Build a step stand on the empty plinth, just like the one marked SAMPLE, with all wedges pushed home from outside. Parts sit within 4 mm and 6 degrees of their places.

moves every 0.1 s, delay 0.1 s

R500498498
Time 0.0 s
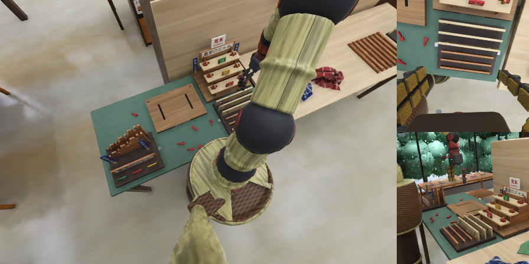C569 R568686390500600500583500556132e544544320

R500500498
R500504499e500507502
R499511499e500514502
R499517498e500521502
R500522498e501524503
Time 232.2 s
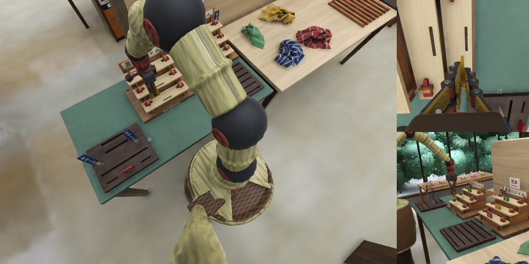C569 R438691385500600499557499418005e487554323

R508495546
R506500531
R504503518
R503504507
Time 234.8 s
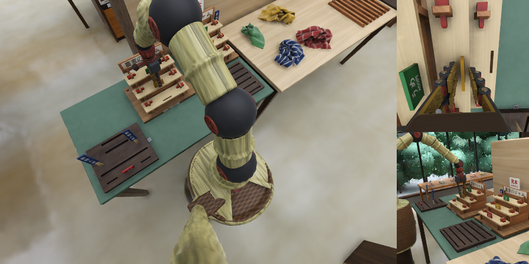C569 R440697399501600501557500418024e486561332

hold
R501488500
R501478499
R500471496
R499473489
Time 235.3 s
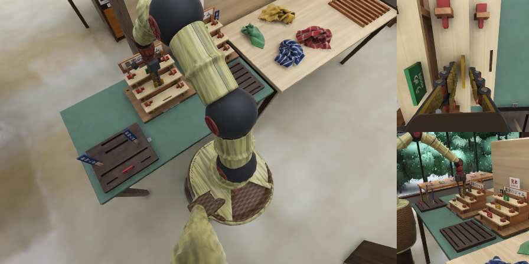C569 R440693399500600501557501418024e487559330

R494476475
R489480459
R484484444499500500500
R482486436
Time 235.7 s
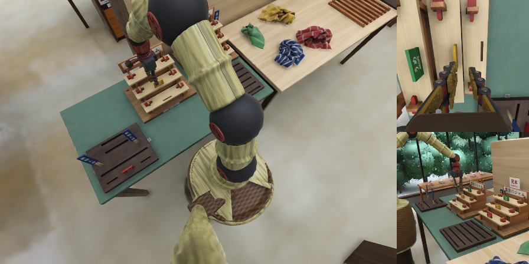C569 R437684390500600501557501418024e489552322

R481489433
R481490433
R481491433
R481491433
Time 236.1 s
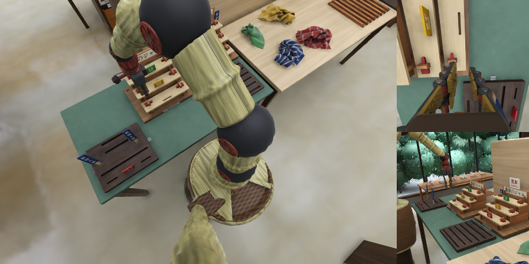C569 R430680365501600501557501418024e489545308

R481491432
R481491432
R481492432
R481492433
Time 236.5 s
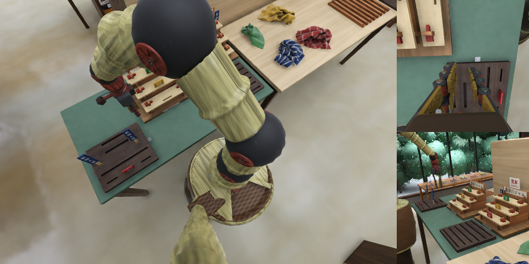C569 R421676335501600502557501418024e490540292

R481493433
R481496432
R481505433
R482516435
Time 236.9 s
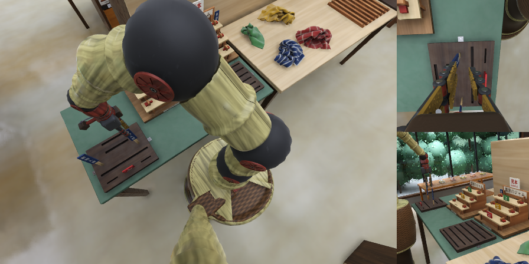C569 R412675309501600502557501418024e489539283

R484531442
R486543450
R490554463
R493559474
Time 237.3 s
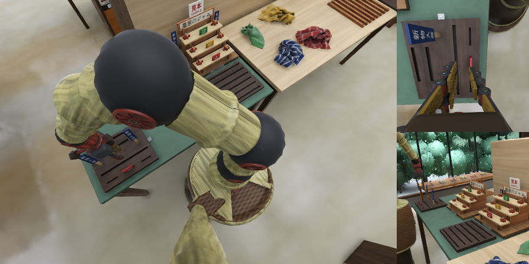C569 R406688288501600501557500418024e476546278

R498557485
R499548492
R501534497
R501522499
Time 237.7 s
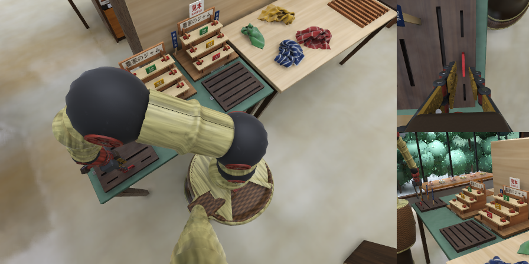C569 R405708282502600501557500418024e467555277

R501510499
hold
hold
hold
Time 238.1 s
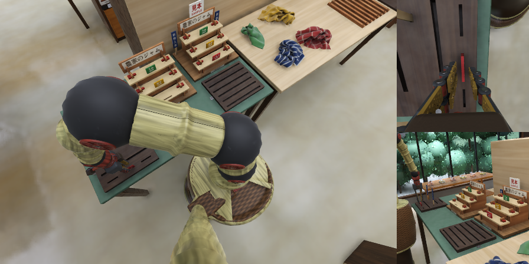C569 R404714282501600500557500418024e463558277

R501503500499501500500
R501508501
R502514501
R502516500
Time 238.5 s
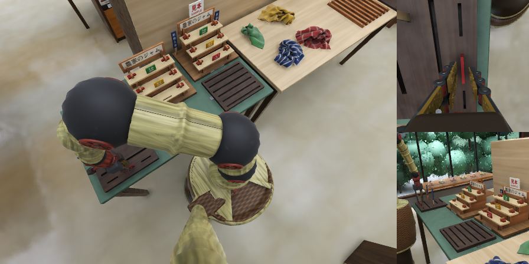C569 R404717282501600499556499417024e461560278

R502515499
R501510499
R501505500
hold
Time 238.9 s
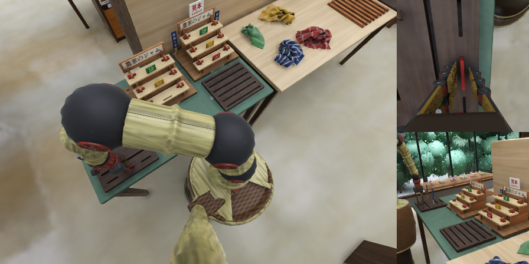C569 R404722282501600499556499417024e459563278

hold
R501498500500500501476
hold
hold
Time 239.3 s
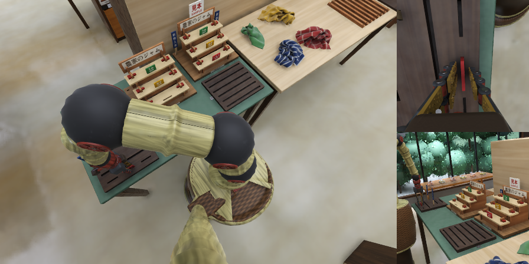C569 R404723282500600499556499417024e458564278

hold
hold
hold
hold
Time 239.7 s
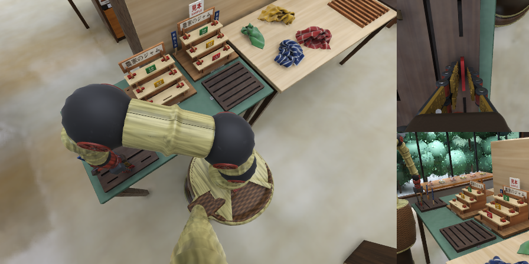C569 R404723282500600499556499417013e458564278

hold
hold
hold
hold
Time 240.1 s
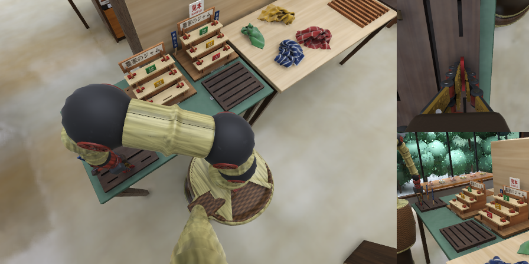C569 R404723282500600499556499417005e458564278

hold
hold
hold
R501488500
R501476500
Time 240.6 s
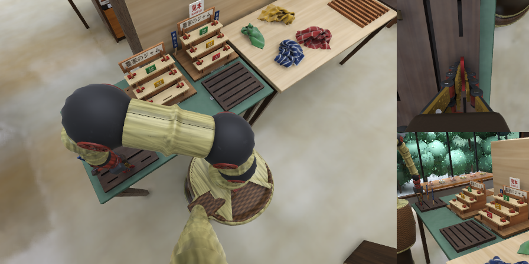C569 R404723282500600499556499417005e458564278

R501458501
R502446502
R504435505
R505431510
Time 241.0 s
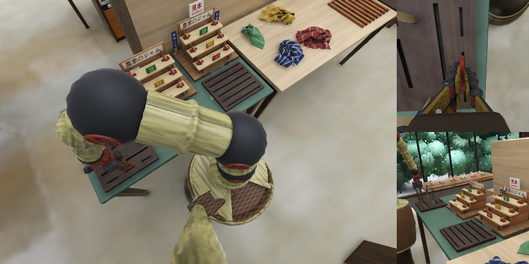C569 R405703283499600499556500417005e471551277

R508430517
R511434524
R516442534
R520451544
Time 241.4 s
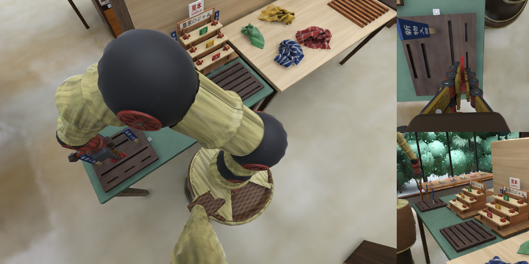C569 R409677292499600499556500417005e488540279

R525465553
R527477560501500499500
R530492563
R530501565
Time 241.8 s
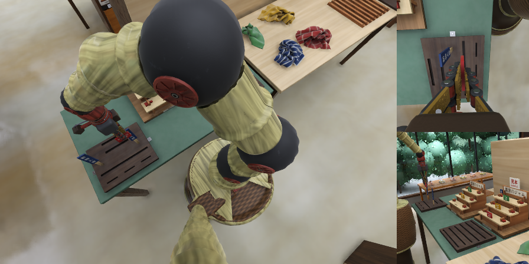C569 R418667314499600498556499417005e497536284

R530507565
R530508565502500499500
R531509564
R531509564
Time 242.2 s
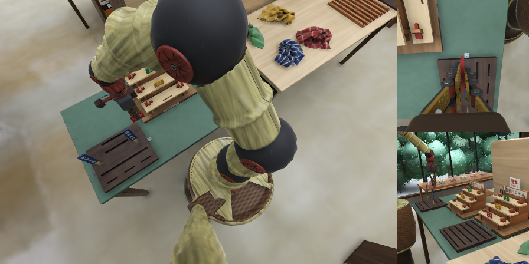C569 R430671339500600499556499417005e498537293

R531511565
R531514564
R530520562
R528525559
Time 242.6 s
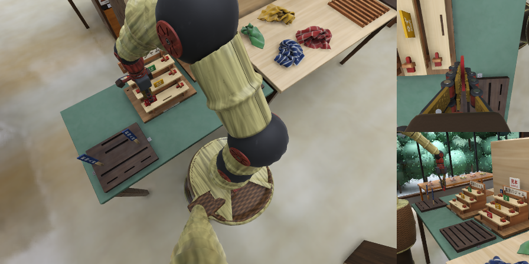C569 R441676364500600499556499417005e497541305

R525534553502499499500
R522541545
R516546531
R510543519
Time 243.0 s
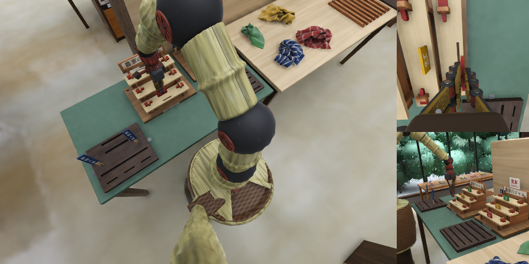C569 R449692382501600499557499418005e493551320

R506534508
R503522503
R502510501
hold
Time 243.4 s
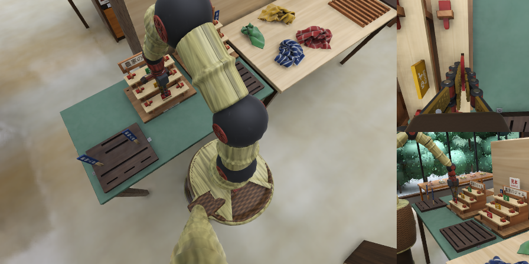C569 R451702384501600500557500418005e491555325

hold
hold
R501502500499500501500
R502505500
R502509500499500501500
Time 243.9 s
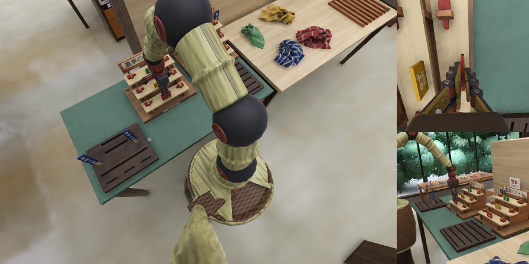C569 R451703384500600500557500418005e490557326

R501509500500500501500
R501508499
R501506499
hold
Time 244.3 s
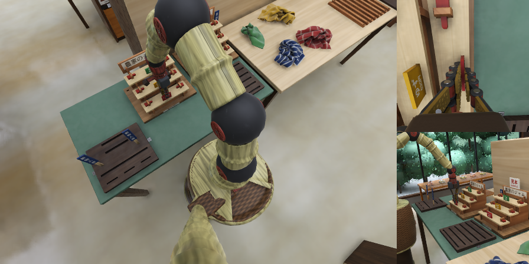C569 R451707384500600499557500418005e490558328

R501500500
hold
hold
hold
R501500500500500500518
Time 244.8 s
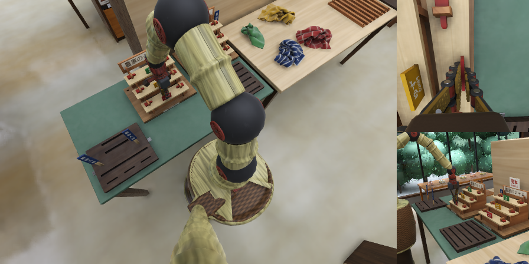C569 R451708384500600500557500418005e489559328

hold
hold
hold
hold
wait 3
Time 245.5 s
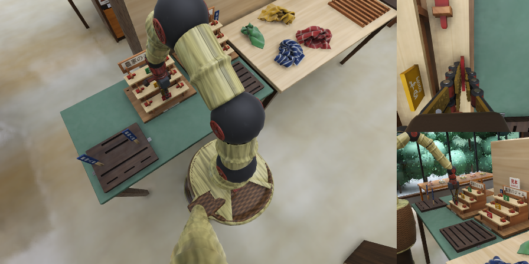C569 R451708384500600499557500418009e489559328

hold
R502498499
hold
hold
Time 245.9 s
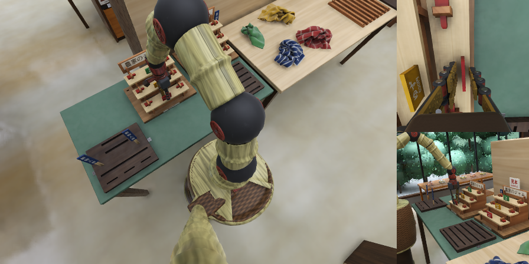C569 R451708384500600500557500418024e489559328

hold
hold
hold
R501489499
R501479499
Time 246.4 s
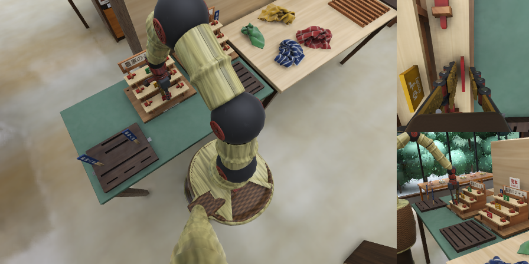C569 R451708384500600499557500418024e490559328

R499471498
R496471492500500500503
R485474482
R475478471
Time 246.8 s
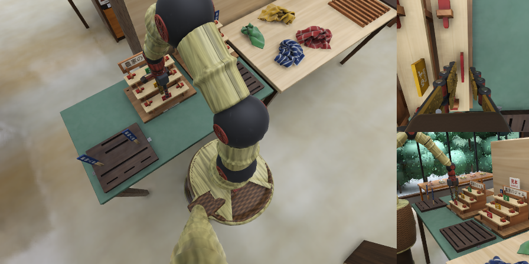C569 R449698382499600500557500418024e491553321

R465481460
R459482454499500500503
R457484450
R457485449
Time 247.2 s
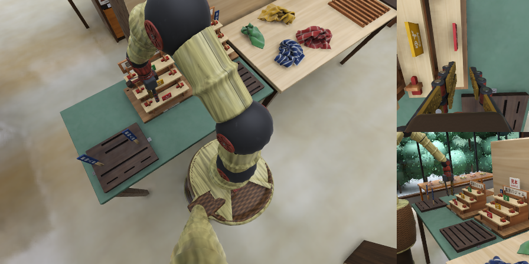C569 R437691369500600500557500418027e488549314

R457486449
R457486450
R458487450
R457487450
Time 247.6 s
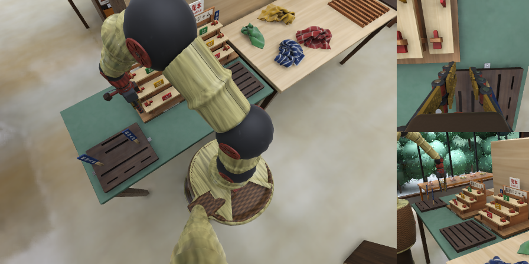C569 R417685347500600500557500418027e482547302

R457487449
R456487449500501500500
R457487449
R456487449
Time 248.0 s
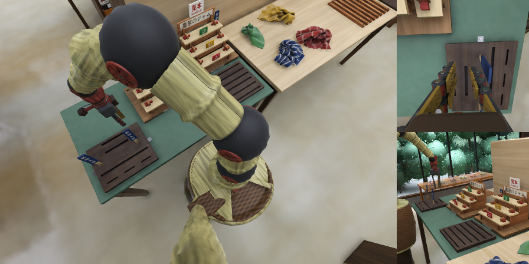C569 R400681327501600501556500417027e474547293

R457487450
R458488450
R458489450
R459491451
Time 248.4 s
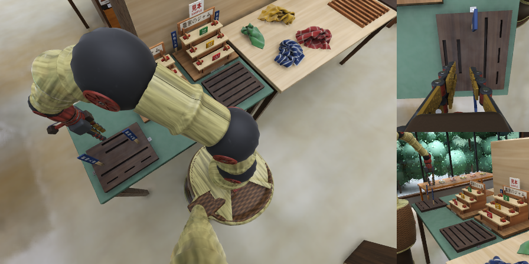C569 R384677310501600501556500417027e469549287

R464494457
R471498466
R481503477
R489504486
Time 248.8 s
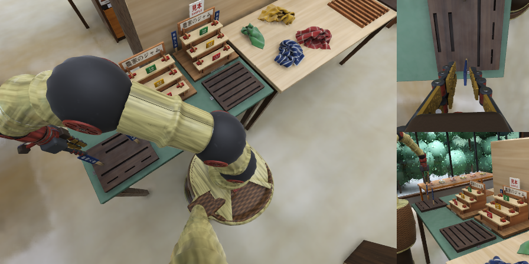C569 R370675294501600501556500417027e460554281

R497504494
hold
hold
hold
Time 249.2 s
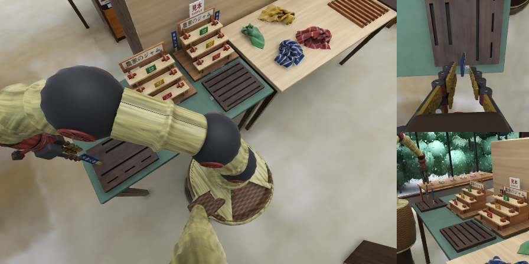C569 R366677290501600500556500417027e457556280

hold
R501503500
R501508500499500501500
R501517500
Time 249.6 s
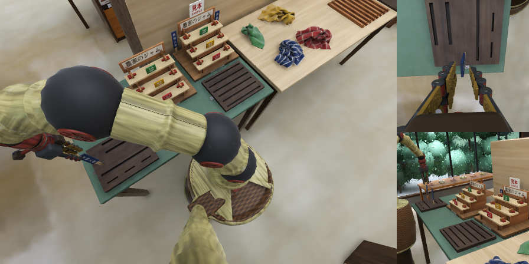C569 R366678290500600500556500417027e457557280

R501523500
R502523500
R501515500
R502506500
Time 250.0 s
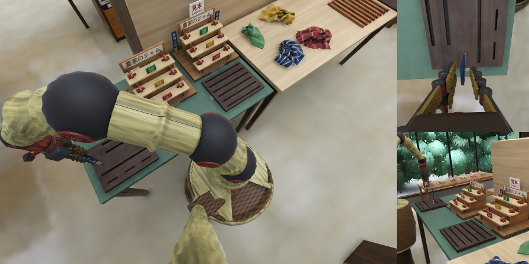C569 R366687290500600499556499417027e454560280

hold
hold
R501498500500500500473
hold
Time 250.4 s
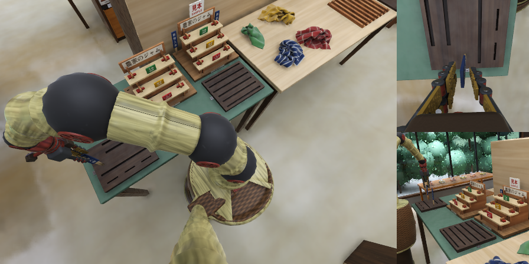C569 R366688290500600499556500417027e454560280

hold
hold
hold
hold
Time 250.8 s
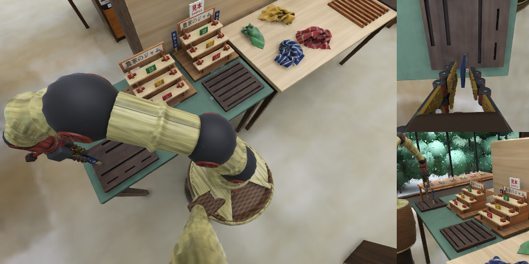C569 R366688290500600499556499417018e453561281

R502498499
hold
hold
hold
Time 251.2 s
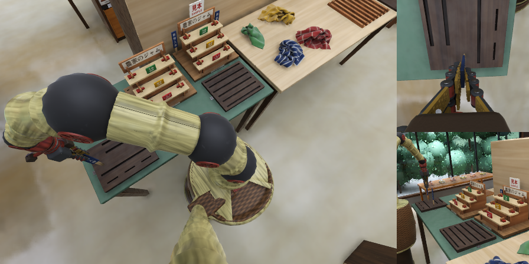C569 R366688290501600499556499417005e453561281

hold
hold
hold
hold
R501489501
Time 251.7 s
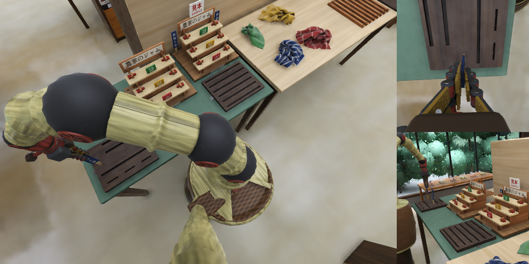C569 R366688290501600498556498417005e453561281

R501480502
R502475509
R504477518
R506482534
